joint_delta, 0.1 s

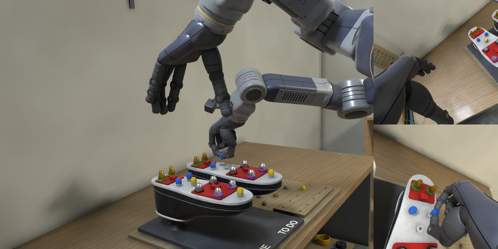R joints 20 64 -73 79 26 -88 70, 605 -102 163, 0 -1 -100, 94 -34 0, 3, tips 18 33 106, 19 58 108, 7 45 63, -10 43 56, -22 42 51. L joints -44 103 57 123 -81 -104 -77, 393 266 380, 0 0 -100, -100 0 0, 96, tips 15 12 123, 21 -106 124, 4 -106 125, -13 -107 122, -28 -104 102. Torso joints 675. Base. Camera 2 747 482, 64 -74 -20, -77 -64 -6

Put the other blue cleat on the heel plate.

R501497499498498503500497t500505498i501493496m500500500r500499501l500500500 B500500500
